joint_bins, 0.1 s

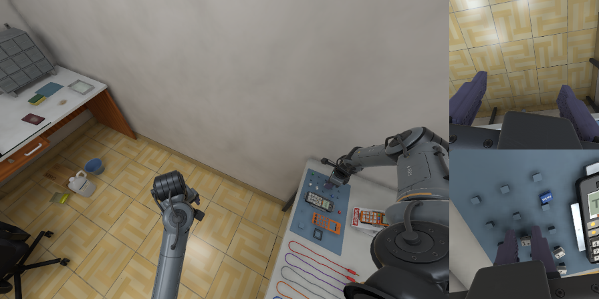R joints 32 77 -111 57 -13 21 -101, 150 -726 828, 0 0 -100, -19 98 0, 20. L joints 28 -13 -46 85 28 -115 21, 456 -81 1074, 0 0 -100, 0 -100 0, 94. Torso joints 607. Base. Camera 213 -49 1730, 43 -39 -82, -68 -74 0

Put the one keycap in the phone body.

128 128 128 128 128 128 128 25 128 128 128 128 128 128 128 255 128 128 128 128
